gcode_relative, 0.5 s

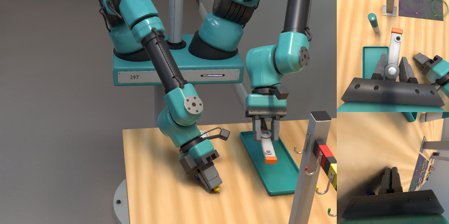R 793 22 21, 61 46 -64, 51 39 77, 3. L 763 152 140, 64 -5 -77, -8 -100 0, 32. Camera 1777 -190 868, -84 8 -54, 8 100 2

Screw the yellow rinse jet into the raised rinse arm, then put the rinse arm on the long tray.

T1 G91 G1 X-2.5 Y-8.5 Z47.1 A0.1 B-0.8 C-1.7 S0.0
T2 G91 G1 X0.0 Y0.0 Z0.0 A0.0 B0.0 C0.0 S0.0
